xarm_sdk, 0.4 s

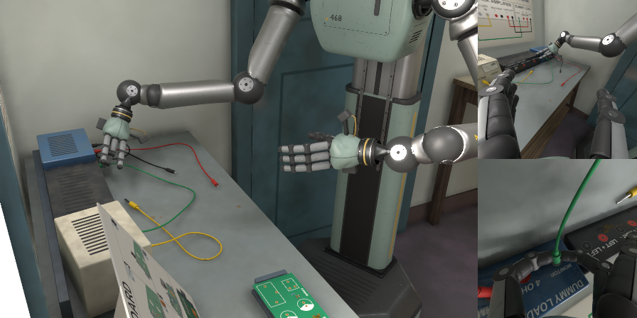R 648 -481 40, 62 15 -77, 32 85 42, 7, tips 0 -15 128, 23 103 129, 0 10 130, -23 101 130. L 463 66 208, 15 -97 -17, -99 -15 0, 126, tips 0 76 145, 23 -74 147, 0 -74 147, -23 -74 147. Base. Camera 1330 614 691, -68 -58 -45, -65 76 0
right.set_servo_cartesian([648.1, -481.5, 39.9, 151.6, 28.9, 145.1])
right.set_gripper_position(49)
right.move_thumb(0.0, -14.9, 128.2)
right.move_index(23.0, 102.6, 129.2)
right.move_middle(0.0, 10.1, 129.9)
right.move_ring(-23.0, 101.2, 130.5)
left.set_servo_cartesian([462.7, 65.6, 207.6, -178.8, -80.1, -82.5])
left.set_gripper_position(850)
left.move_thumb(0.0, 75.8, 144.9)
left.move_index(23.0, -74.1, 146.5)
left.move_middle(0.0, -74.1, 146.5)
left.move_ring(-23.0, -74.1, 146.5)
base.move(0.0, 0.0, 0.0)

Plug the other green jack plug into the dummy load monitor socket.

right.set_servo_cartesian([653.0, -483.0, 40.4, 170.2, 31.0, 154.2])
right.set_gripper_position(0)
right.move_thumb(0.0, 0.9, 117.3)
right.move_index(23.0, 102.6, 129.3)
right.move_middle(0.0, -13.9, 112.0)
right.move_ring(-23.0, 102.7, 128.2)
left.set_servo_cartesian([462.8, 65.9, 207.6, -179.2, -80.2, -82.1])
base.move(0.1, 0.2, 0.0)
